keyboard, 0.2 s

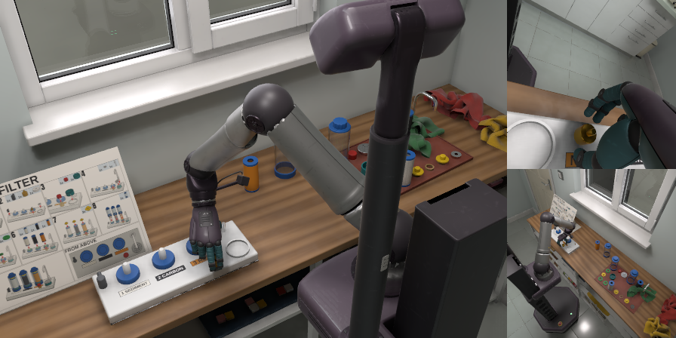R -135 1008 956, 0 100 0, 10 0 -100, 44, tips 15 17 124, 24 76 125, 6 76 126, -10 41 66, -21 40 59. Base. Camera 1868, -2 61 79, 100 4 0

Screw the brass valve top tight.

> d1 x1 thumb 0 2 0 index 0 -2 0 middle 0 -3 0
